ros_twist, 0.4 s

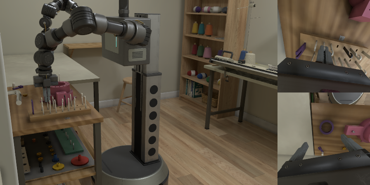R 458 -328 220, 0 0 -100, -24 97 0, 110. L 577 223 83, 0 0 -100, -100 2 0, 3. Base. Camera 807 1631 531, -45 -85 -29, -88 47 2

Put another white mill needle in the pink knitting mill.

right_twist: {linear: {x: 0.000, y: 0.000, z: 0.000}, angular: {x: 0.00, y: 0.00, z: 0.00}}
right_gripper: {position: 0.110}
left_twist: {linear: {x: -0.004, y: -0.013, z: 0.148}, angular: {x: 0.00, y: 0.00, z: 0.13}}
left_gripper: {position: 0.000}
cmd_vel: {linear: {x: 0.000, y: 0.000}, angular: {z: 0.000}}
